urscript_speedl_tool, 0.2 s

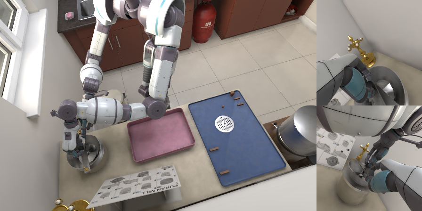R -507 953 435, -12 91 -41, -26 -42 -87, 0, tips 45 96 117, 40 136 149, 8 50 80. L -519 912 289, 0 100 -1, 5 1 100, 19, tips 21 -37 153, 30 -77 155, 6 -76 154. Base. Camera 1113, -8 86 50, 100 9 0

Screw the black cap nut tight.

speedl(in_tool([0.000, 0.000, 0.000, 0.00, 0.00, 0.00]), a=5) # right
rq_move(255) # right
set_thumb([0.000, 0.000, 0.000]) # right
set_index([0.000, 0.000, 0.000]) # right
set_middle([0.000, 0.000, 0.000]) # right
speedl(in_tool([0.003, -0.001, -0.001, 0.01, 0.01, 0.85]), a=5) # left
rq_move(248) # left
set_thumb([0.003, -0.025, -0.009]) # left
set_index([0.000, 0.016, -0.006]) # left
set_middle([0.000, 0.010, -0.003]) # left
set_base([0.000, 0.000, 0.00])
